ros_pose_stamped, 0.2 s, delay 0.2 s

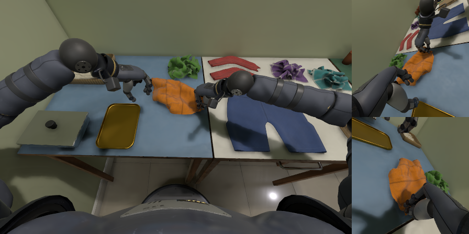R 500 -108 16, 0 0 -100, 71 70 0, 0, tips 14 38 125, 25 46 124, 2 50 126, -9 41 57, -21 40 52. L 468 129 123, 0 0 -100, -66 75 0, 40, tips 15 -19 124, 24 -74 125, 6 -74 125, -10 -41 66, -21 -39 59. Base. Head 0 57. Camera 119 0 516, 54 0 -84, 0 -100 0
right_pose: {position: {x: 0.5004, y: -0.1080, z: 0.0157}, orientation: {x: 0.384, y: 0.923, z: 0.001, w: 0.002}}
right_gripper: {position: 0.0000}
right_thumb: {thumb_x: 0.0135, thumb_y: 0.0384, thumb_z: 0.1254}
right_index: {index_x: 0.0252, index_y: 0.0463, index_z: 0.1244}
right_middle: {middle_x: 0.0020, middle_y: 0.0496, middle_z: 0.1256}
right_ring: {ring_x: -0.0094, ring_y: 0.0406, ring_z: 0.0573}
right_little: {little_x: -0.0213, little_y: 0.0405, little_z: 0.0522}
left_pose: {position: {x: 0.4684, y: 0.1290, z: 0.1230}, orientation: {x: 0.354, y: -0.935, z: 0.002, w: 0.001}}
left_gripper: {position: 0.0402}
left_thumb: {thumb_x: 0.0149, thumb_y: -0.0189, thumb_z: 0.1243}
left_index: {index_x: 0.0238, index_y: -0.0741, index_z: 0.1253}
left_middle: {middle_x: 0.0060, middle_y: -0.0741, middle_z: 0.1253}
left_ring: {ring_x: -0.0099, ring_y: -0.0406, ring_z: 0.0661}
left_little: {little_x: -0.0215, little_y: -0.0389, little_z: 0.0594}
base: {forward: 0.0000, left: 0.0000, turn_left: 0.000}
head: {pan: -0.001, tilt: 1.000}

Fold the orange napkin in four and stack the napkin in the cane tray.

right_pose: {position: {x: 0.4985, y: -0.1061, z: 0.0348}, orientation: {x: 0.384, y: 0.923, z: 0.000, w: 0.001}}
right_thumb: {thumb_x: 0.0166, thumb_y: 0.0595, thumb_z: 0.1173}
right_index: {index_x: 0.0212, index_y: 0.0393, index_z: 0.1214}
right_middle: {middle_x: 0.0050, middle_y: 0.0406, middle_z: 0.1206}
right_ring: {ring_x: -0.0105, ring_y: 0.0429, ring_z: 0.0557}
right_little: {little_x: -0.0211, little_y: 0.0408, little_z: 0.0514}
left_pose: {position: {x: 0.4690, y: 0.1288, z: 0.1226}, orientation: {x: 0.354, y: -0.935, z: 0.002, w: 0.001}}
left_gripper: {position: 0.0398}
left_thumb: {thumb_x: 0.0152, thumb_y: -0.0189, thumb_z: 0.1241}
left_index: {index_x: 0.0233, index_y: -0.0738, index_z: 0.1250}
left_middle: {middle_x: 0.0059, middle_y: -0.0741, middle_z: 0.1247}
left_ring: {ring_x: -0.0099, ring_y: -0.0406, ring_z: 0.0662}
left_little: {little_x: -0.0208, little_y: -0.0390, little_z: 0.0593}
base: {forward: -0.0002, left: 0.0000, turn_left: 0.000}
